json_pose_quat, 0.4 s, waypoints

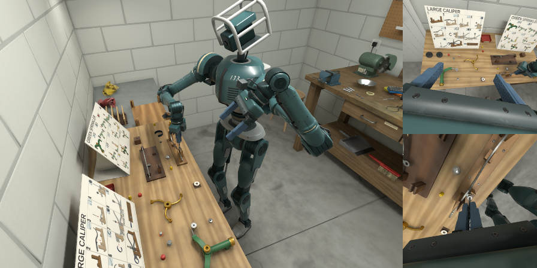R 368 -97 134, 0 0 -100, -85 -53 0, 4. L 419 337 480, 60 -35 -72, -51 -86 0, 110. Base. Camera 850 792 896, -47 -66 -58, -80 60 -2
{"right": {"position": [0.368, -0.097, 0.134], "rotation": [0.001, -0.876, 0.483, 0.002], "gripper": 0.004}, "left": {"position": [0.419, 0.337, 0.480], "rotation": [0.097, 0.894, -0.243, 0.364], "gripper": 0.110}, "base": [0.000, 0.000, 0.000]}

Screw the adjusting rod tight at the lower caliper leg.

{"right": {"position": [0.369, -0.097, 0.134], "rotation": [0.002, -0.716, 0.698, 0.001], "gripper": 0.000}, "left": {"position": [0.420, 0.337, 0.480]}}
